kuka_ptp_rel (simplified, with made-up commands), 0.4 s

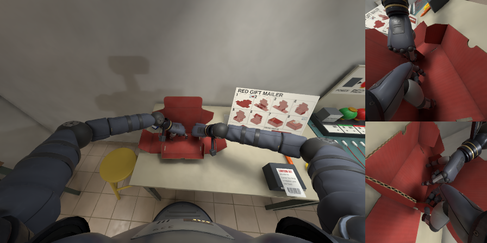R joints 58 40 -90 99 37 -37 -8, 539 -100 818, 45 -18 -87, 25 97 -7, 0, tips 15 37 105, 20 51 106, 6 46 60, -10 42 56, -22 42 51. L joints 66 26 -97 77 96 -36 -43, 523 22 797, 4 0 -100, -14 99 0, 49, tips 13 -3 124, 13 -91 126, 6 -43 74, -10 -40 66, -21 -39 60. Torso joints 735. Base. Head 0 50. Camera 117 0 1443, 65 0 -76, 0 -100 0

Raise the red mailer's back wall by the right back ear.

R: PTP_REL {A1 -0.64, A2 0.34, A3 0.24, A4 0.54, A5 -1.16, A6 0.02, A7 0.56}
L: PTP_REL {A1 6.43, A2 4.49, A3 -2.55, A4 11.07, A5 -4.57, A6 0.76, A7 9.42}
L: GRIP(61.3)
L: SET_thumb({thumb_x -0.9, thumb_y 4.5, thumb_z -0.7})
L: SET_index({index_x 0.5, index_y -3.0, index_z -0.6})
